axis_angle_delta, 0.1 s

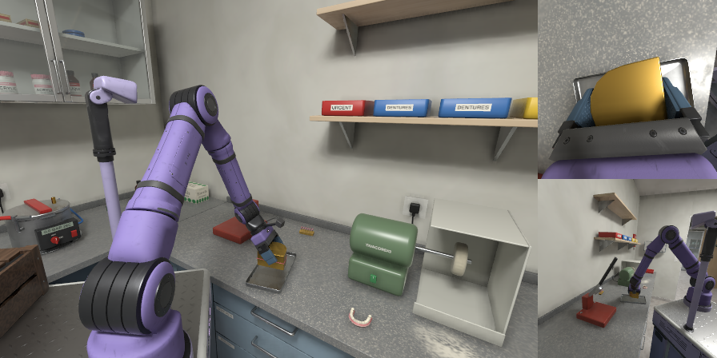R 588 315 78, 52 -31 -80, -51 -86 0, 88. Camera 401 -505 593, 18 95 -26, 98 -19 0

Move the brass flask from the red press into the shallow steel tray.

position: 0.0 0.2 -1.4; rotation: -0.15 0.16 -0.98 0.4; gripper: 7.8
